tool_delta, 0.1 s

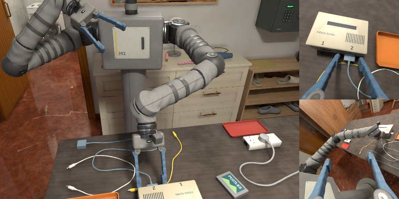R -140 242 859, 81 51 -28, -51 40 -76, 124. L 10 599 472, 9 84 -53, -99 0 -17, 62. Camera 634, 0 52 86, 100 -1 0

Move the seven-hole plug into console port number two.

R500500500 L500500488500499500500
